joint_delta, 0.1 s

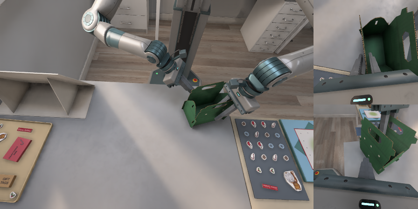R joints 45 30 -70 110 -116 49 -14, 523 70 77, 11 74 -66, 99 -16 -2, 0. L joints 64 43 -78 101 72 -73 -6, 620 179 79, 12 -24 -96, -89 -46 0, 24. Torso joints 768. Base. Camera 947 -45 644, -49 -6 -87, -20 98 4

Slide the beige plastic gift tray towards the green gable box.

R543551518520550592610515 L521509498516514484509500 B500500500
